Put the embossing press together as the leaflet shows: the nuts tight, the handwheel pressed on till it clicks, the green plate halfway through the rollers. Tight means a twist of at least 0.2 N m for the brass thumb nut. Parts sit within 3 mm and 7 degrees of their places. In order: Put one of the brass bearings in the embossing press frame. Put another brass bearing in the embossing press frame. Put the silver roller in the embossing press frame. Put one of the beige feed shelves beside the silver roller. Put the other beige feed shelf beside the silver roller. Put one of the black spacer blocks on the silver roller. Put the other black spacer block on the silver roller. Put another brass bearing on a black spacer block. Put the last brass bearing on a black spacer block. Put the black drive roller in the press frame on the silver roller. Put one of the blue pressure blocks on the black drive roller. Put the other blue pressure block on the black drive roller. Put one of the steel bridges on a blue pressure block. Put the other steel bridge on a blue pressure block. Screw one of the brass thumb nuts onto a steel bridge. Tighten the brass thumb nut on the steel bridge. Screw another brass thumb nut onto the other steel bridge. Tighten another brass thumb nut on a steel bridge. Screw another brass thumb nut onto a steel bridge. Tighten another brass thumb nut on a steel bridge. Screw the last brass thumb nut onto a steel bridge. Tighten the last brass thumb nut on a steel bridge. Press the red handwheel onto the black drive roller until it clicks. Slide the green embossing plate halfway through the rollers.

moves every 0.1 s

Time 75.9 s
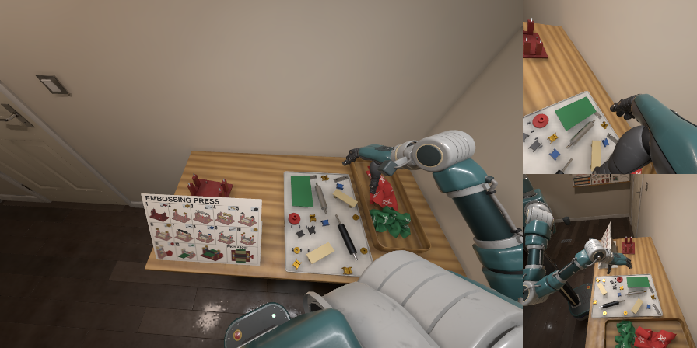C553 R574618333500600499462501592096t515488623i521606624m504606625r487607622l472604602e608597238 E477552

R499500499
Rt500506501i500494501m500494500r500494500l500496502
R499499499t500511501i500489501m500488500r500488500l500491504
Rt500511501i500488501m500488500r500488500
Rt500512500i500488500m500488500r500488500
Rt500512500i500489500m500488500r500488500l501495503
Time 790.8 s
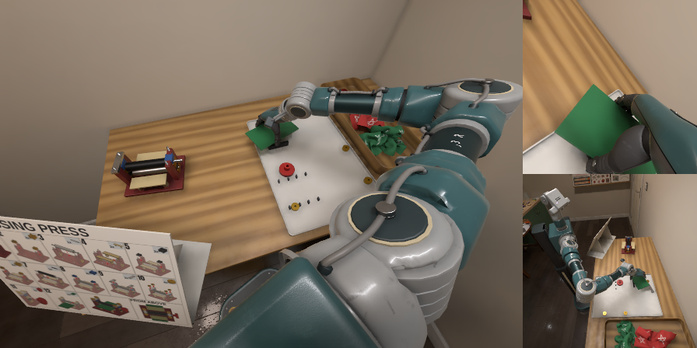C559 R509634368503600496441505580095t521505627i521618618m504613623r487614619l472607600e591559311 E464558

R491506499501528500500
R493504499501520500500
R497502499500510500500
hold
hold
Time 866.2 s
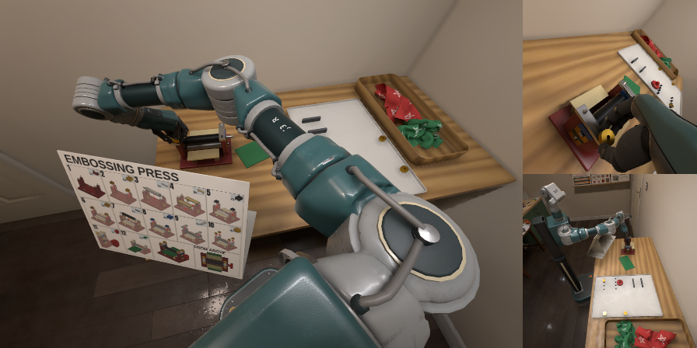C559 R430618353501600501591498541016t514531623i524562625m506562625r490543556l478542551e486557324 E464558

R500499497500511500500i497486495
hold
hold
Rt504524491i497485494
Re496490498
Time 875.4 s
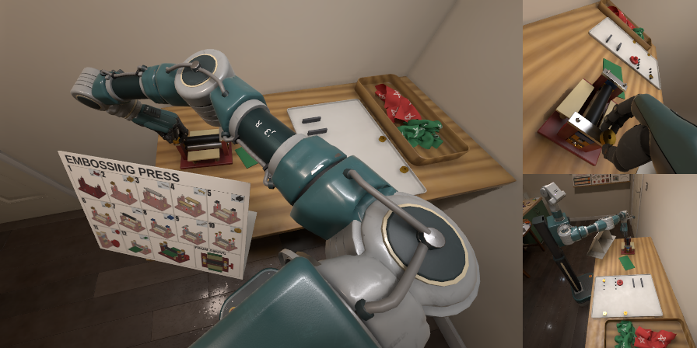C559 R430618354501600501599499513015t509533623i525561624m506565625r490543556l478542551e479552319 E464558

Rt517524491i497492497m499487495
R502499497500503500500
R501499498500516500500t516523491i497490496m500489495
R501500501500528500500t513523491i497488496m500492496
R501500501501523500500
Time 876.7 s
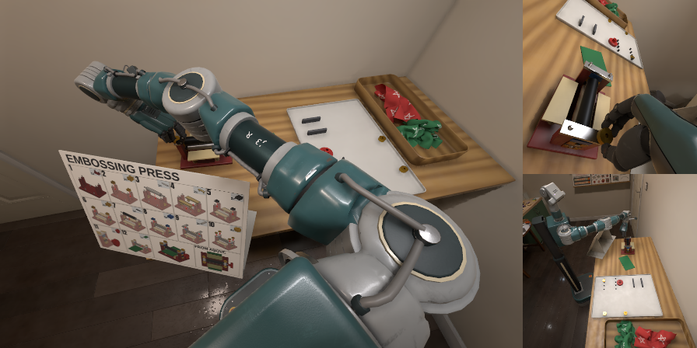C559 R430618353501600500599499485015t510533623i524565625m505561623r490543556l478542551e473557315 E464558

Rt501499500i500501500m500501500
Rt502498500i500502500m500501500
Rt502498500i500502500m500502500
Rt502493500i500506500m500506500r500499501l500499501
Rt504491500i499506500m501511501r500499502l500500503
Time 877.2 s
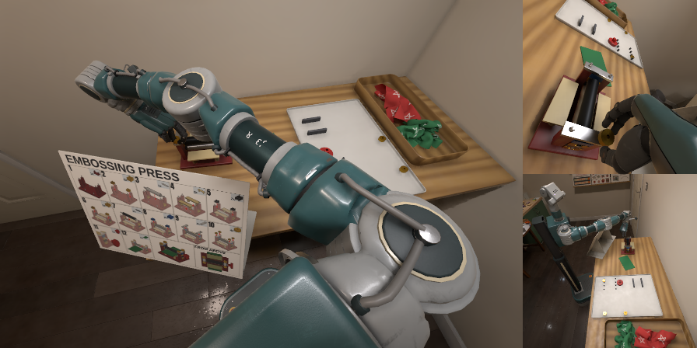C559 R430618354501600501599499484027t511526623i524570625m505566623r490542557l478541552e473557315 E464558

Rt504492501m501512502r500498506l500499504
Rt503497501m501505502r500499504
Rm500499501r500497504l501497504
Rm500497500r500498503l501498503
Rr500499503l501499503
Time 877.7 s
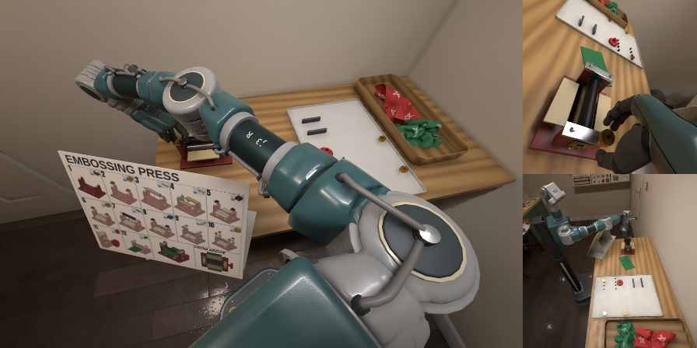C559 R430618354500600501599500484036t515521624i524573625m506572625r490539564l479539558e473557315 E464558

hold
R501499498500497499500r500501501
R501499498500484499500r500501501l500500501
R500499498500469500500r500501501e519484517
R501499498500459501500r500500501
R501499498500456500500
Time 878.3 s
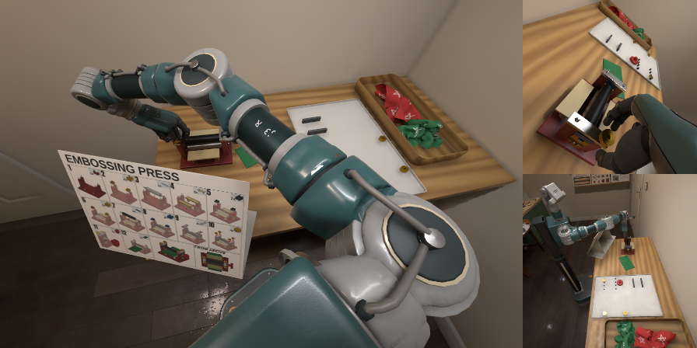C559 R430618354501600501598499521036t515521624i523573625m506572625r490540565l479539559e480551321 E464558

R501499498500456500500e525480516
R500499498500456500500
R500499498500456500500
R500499498500455500500
R500499499501455500500
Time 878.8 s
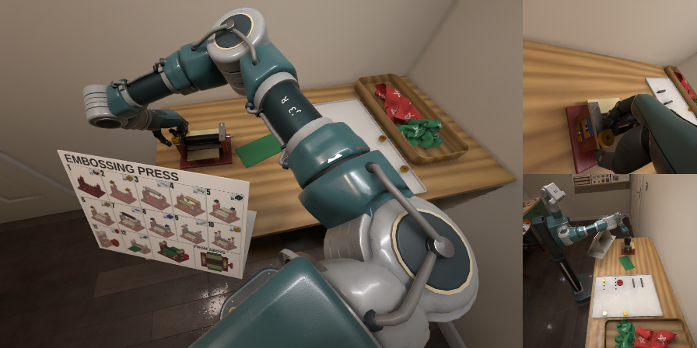C559 R430618354501600500552499585036t515521624i523573625m506572625r491540566l479539559e495541329 E464558

R500498499501457500500
R500499498500470500500
hold
hold
hold
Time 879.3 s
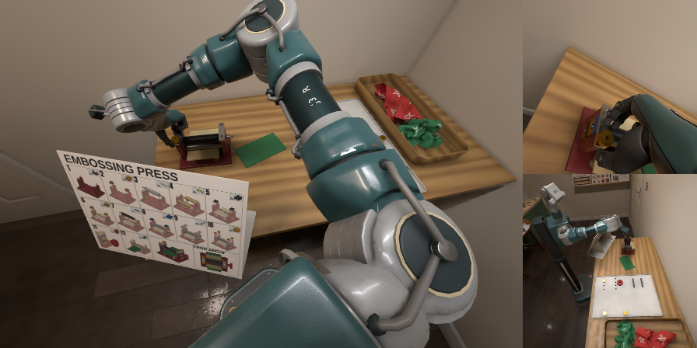C559 R430618354501600501512499599036t515521624i523573625m506572625r491540566l479539559e504539332 E464558

hold
hold
Rt500505500i500496500m500495500
R501500498t500510500i500490500m500490500
Rt501505499i500498499m500498499
R501499498t502520494i499490497m500491496r499501498l500501498
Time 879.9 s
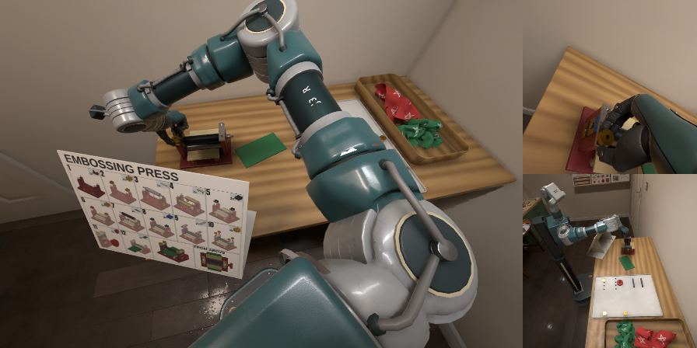C559 R430618353501600501512499599022t515528624i524566625m506566625r491540566l479539559e505539332 E464558

Rt500499500i500496500m500496500r500500501l500501500
R500499499t500496501i500501501m500500501r500500501l500500501
Rt501514496i499496499m500495498r500501500l501500500
Rt503532487i498487495m499487494r500500497l500500497
Rt504536483i498484494m499485492l501500497
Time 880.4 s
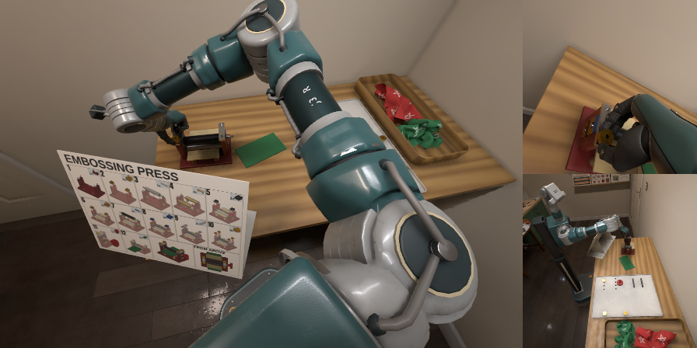C559 R431618353501600501512499599017t516531623i523564625m506563624r490541565l479539558e505539332 E464558

Rt504536483i498482493m499483492r500500497l501500497
Rt504536482i497481493m500482492r500500497l501501498
Rt505540479i497479492m500481491r500500497l500500498
R500499500500502500500r500500497l500500498
R499500500500512500500t504539479m500483491r500500497l500500498
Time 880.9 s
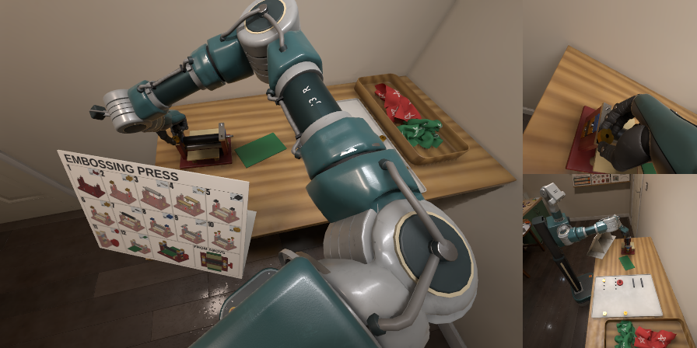C559 R431618353501600501513499599015t516532624i525563624m505561624r490540560l479540554e504539332 E464558

R499500500500524500500t503537482i496482493m500485493l500501498e479505493
R499500500500531500500t503533484i496484494m500487494r500501498l500501498
R499500500500533500500t505530486i496486495m499487494
R501500499500534500500t508527489i497489496m500489495l500501499
R501500498500531500500t511524491i497491497m500488495r499501499l500501499
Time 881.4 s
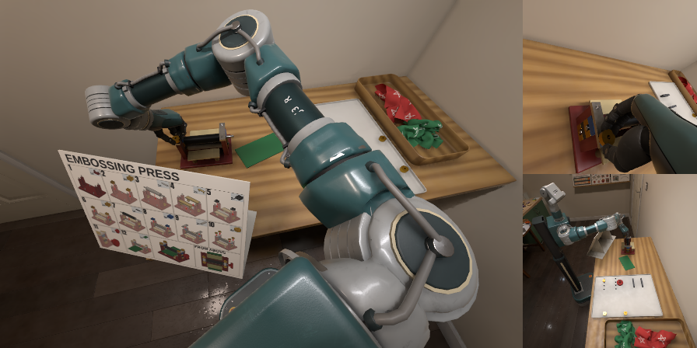C559 R430618354501600500560499580014t508533623i524562624m506563624r491541557l479541552e494543328 E464558

R501500498500520499500t513522492m500489495
Rt514521493i498491497m499489496r499501499
Rr500502499
Rt515524491i498489496m499488495
R499499499500503500500t515525490e496498497
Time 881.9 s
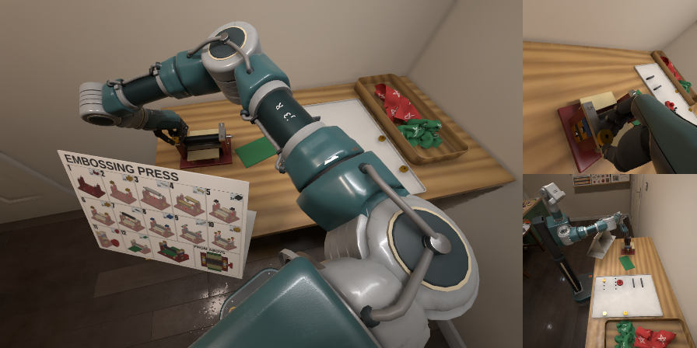C559 R430618353501600500573499569014t509533623i524562624m506561624r490543556l478542551e490546327 E464558

R499499500500518501500
R498499501501534501500t515526489i497487495m500492496
R498500502501542500500i496486495m500493497
R499499501500541500500t518525490
R499499502500528500500t519523490
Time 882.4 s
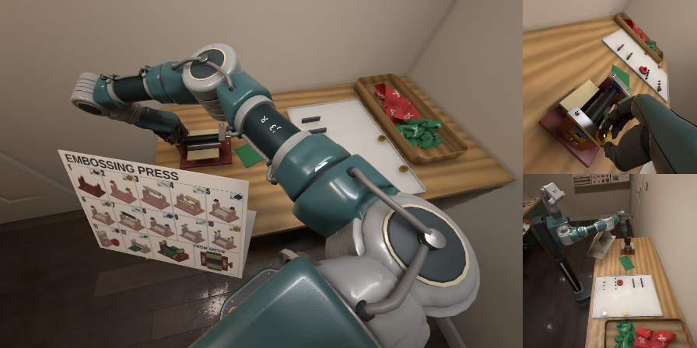C559 R430618353501600500597499523008t508537622i523564625m505556622r490543556l478542551e481552322 E464558

R499499503t509522492i499486496m500493498
Rt509520493i499486496m500496499
Rt509517494i498487496m500497499
Rt510513496i498488497m500498500
Rt510504499i498494498m501504501r500499502l500499501
Rt509487503i499506500m501516503r500499504l500499503
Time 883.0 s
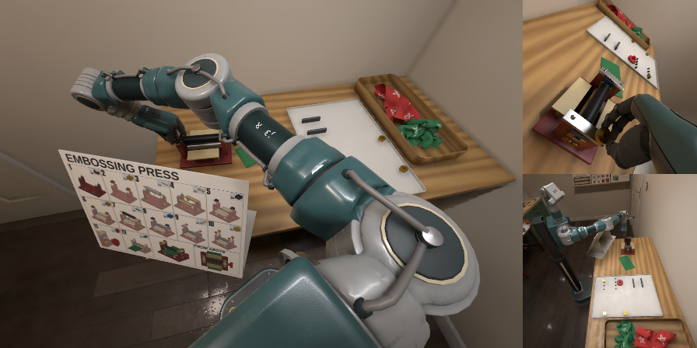C559 R430618353502600500599499513005t506540621i524564625m505555622r490543556l478542551e478554320 E464558

R500499503501500501500t507476503i500514500m501524503r500497507l501497506
Rt508475503i500515500m500522502r500498508l501498507
Rt505483500i500510500m500512500r500499505
Rt502494500i500503500m500503500r500500502
Rr500500501l500500501
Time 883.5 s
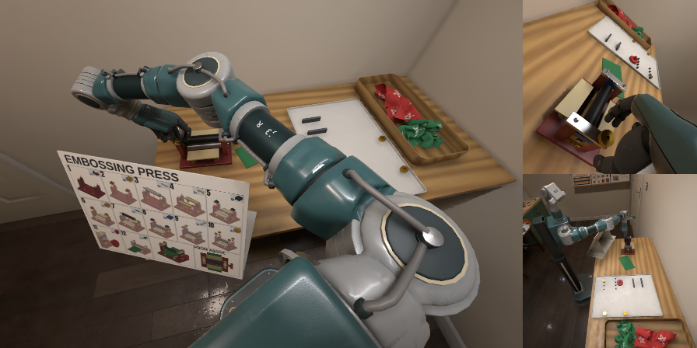C559 R430618354501600500599499513052t515513624i524580625m506580625r490540565l479539559e479553320 E464558

Rr500500501
Rt500501500
R501496498
R503483497500497500500
R508470496500493500500e514478510
